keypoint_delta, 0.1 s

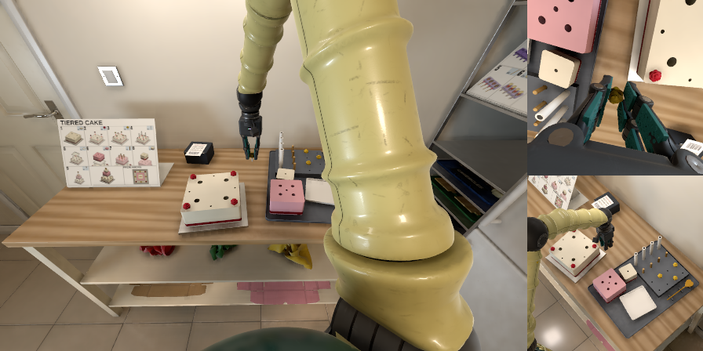R -47 433 697, 0 100 0, -100 0 7, 20. Base. Head -37 38. Camera 615, 0 62 78, 100 0 0

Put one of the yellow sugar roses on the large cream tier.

R448499488488500501507500499 B500500500 E501500
